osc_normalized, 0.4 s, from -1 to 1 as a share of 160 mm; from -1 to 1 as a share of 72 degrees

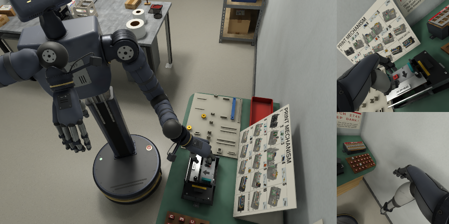R 435 73 476, 0 0 -100, 100 0 0, 96, tips 15 -12 123, 21 106 124, 4 106 125, -13 107 122, -28 104 102. L 463 431 133, 4 6 -100, -45 -89 -8, 25, tips 15 -27 124, 24 -67 125, 7 -67 125, -10 -41 62, -22 -40 57. Base. Camera 861 270 1020, -61 7 -79, 22 97 -8

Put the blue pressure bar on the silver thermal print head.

[0.000, 0.000, 0.000, 0.000, 0.000, 0.000, -1.00, 0.000, 0.000, 0.000, 0.000, 0.000, 0.000, 0.000, 0.000, 0.000, 0.000, 0.000, 0.000, 0.000, 0.000, 0.000, -0.435, 0.391, -0.015, -0.006, 0.002, -0.001, 0.48, 0.000, 0.000, 0.000, 0.000, 0.000, 0.000, 0.000, 0.000, 0.000, 0.000, 0.001, 0.022, 0.006, 0.004, 0.010, 0.000, 0.000, 0.000]
